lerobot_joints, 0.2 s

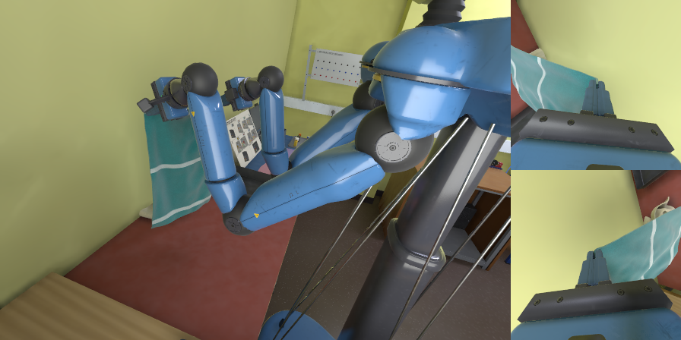R joints -26 33 135 -40 -112 -80, 558 -129 497, 82 -26 -51, -47 18 -86, 3. L joints -6 37 124 13 -101 -94, 643 104 500, 81 -31 -50, 47 -17 87, 3. Torso joints 728. Base. Camera 182 674 704, 23 -86 -45, -94 -32 14
{"right_j1.pos": -26.1, "right_j2.pos": 32.8, "right_j3.pos": 135.5, "right_j4.pos": -39.9, "right_j5.pos": -111.7, "right_j6.pos": -79.5, "right_grip.pos": 3, "left_j1.pos": -6.3, "left_j2.pos": 36.8, "left_j3.pos": 124.3, "left_j4.pos": 12.9, "left_j5.pos": -101.5, "left_j6.pos": -94.2, "left_grip.pos": 3, "t1.pos": 727.7, "forward.pos": 0.0, "left.pos": 0.0, "turn_left.pos": 0.0}

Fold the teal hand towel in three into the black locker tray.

{"right_j1.pos": -26.6, "right_j2.pos": 33.1, "right_j3.pos": 134.8, "right_j4.pos": -42.0, "right_j5.pos": -111.1, "right_j6.pos": -80.2, "right_grip.pos": 0, "left_j1.pos": -6.7, "left_j2.pos": 36.5, "left_j3.pos": 124.5, "left_j4.pos": 12.0, "left_j5.pos": -101.2, "left_j6.pos": -94.3, "left_grip.pos": 0, "t1.pos": 727.7, "forward.pos": 0.0, "left.pos": 0.0, "turn_left.pos": 0.0}
